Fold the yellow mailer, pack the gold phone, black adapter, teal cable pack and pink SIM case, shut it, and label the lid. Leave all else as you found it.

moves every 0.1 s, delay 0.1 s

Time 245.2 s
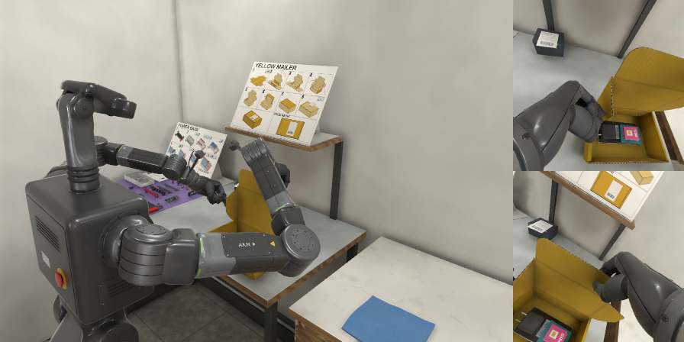C520 R510617531496596528562480576000t517545621i519557625m503555624r487553622l472554609e522616434 L472641549561565456458479412000t521456580i518455623m506457575r490460566l478461560e356596563

L513499491507481496500
L514499492507481496500i499500500
L515499493507481496500i499499501e542506499
L516499494507482497500i499497501e544507497
L517500496507481497500i499496501e547514494
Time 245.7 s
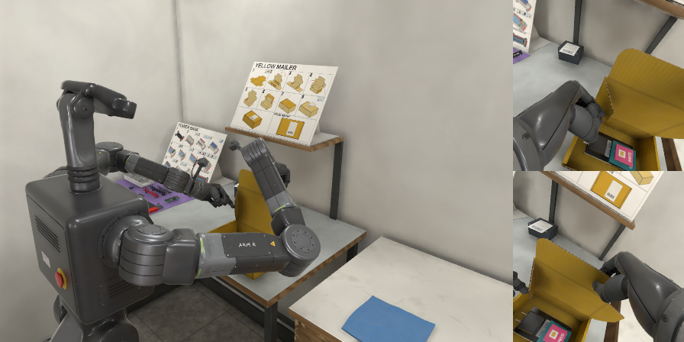C520 R510617531496596528562480576000t517545621i519557625m503555624r487553622l472554609e522616434 L478641546576564484487492401000t521456580i518456623m506457575r490460566l478461560e370601564

L518500498506481497500e546523491
L520501501504480497500e545526488
L520501503502481497500i499497501e540526486
L515501503501487498500e526517490
L505501502500496499500i499496501e507510496
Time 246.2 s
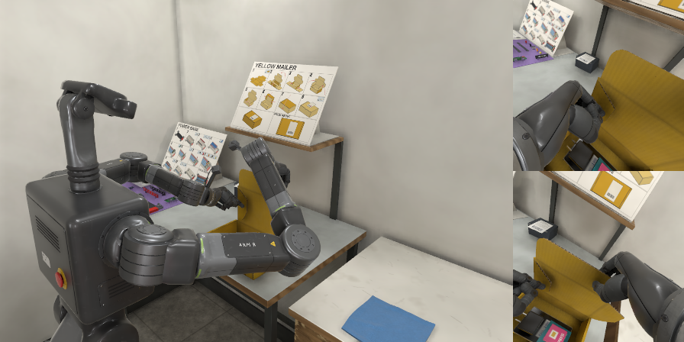C520 R511617531496596528562480576000t517545621i519557625m503555624r487554622l472554609e522616434 L486640546579559515518500402000t521456580i518454624m506457575r490460566l478461560e391610559

L494500501498506501500i499496501e483509504
L485499501497514503500i499496501e463506510
L480499501496519504500
L479499501496520503500i499495501
L480499502495520503500
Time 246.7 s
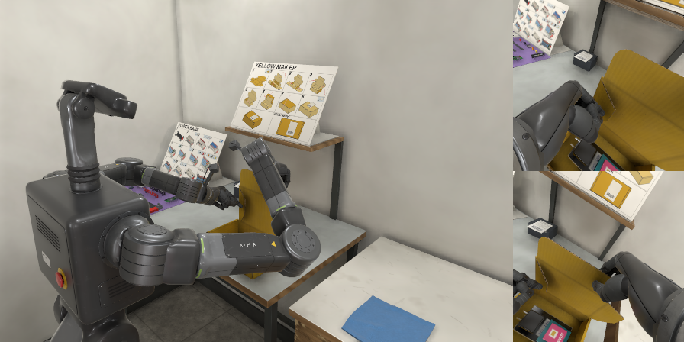C520 R511617531496596528562480576000t517546621i519557625m503555624r487553622l472554609e522616434 L483641546579562503507497400000t521456580i517454624m506457575r490460566l478461560e382614561

L482499504495520504500i499494502
L485499509494520504500
L487499513494520504500i499496501
L488500516493520504500i500502499
Rt502517492i501487495m501494498r501497499l500499500 L489500517494519505500
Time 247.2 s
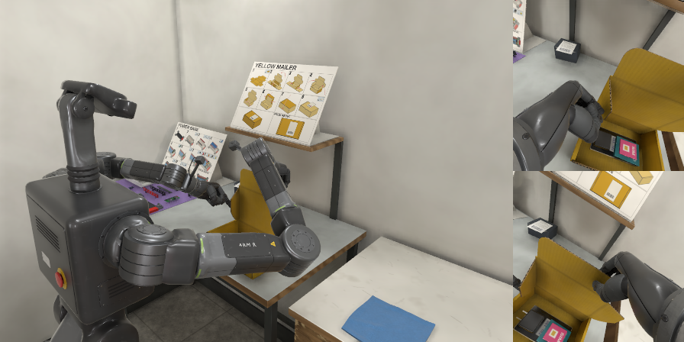C520 R511617531496596528562480576000t517546621i519557625m503555624r487553622l472554609e522616434 L474641548570565472473487404000t521456580i517448626m506457575r490460566l478461560e359609563

R501511500t500506498i501495499m500498500r500499500 L489499517494519505500i500503499e479483498
R501510500t500499500i500501500m500501500r500501500l500501500 L487497515496519504500i500501500
R501508500498500501500t500499500i499501500r500501500 L483494511501518503500i500501500
R501505500i499499499m500499499r500499499 L479491504508517502500
R501498500i500500499m500500499r500500499l500501500 L476488497514514500500
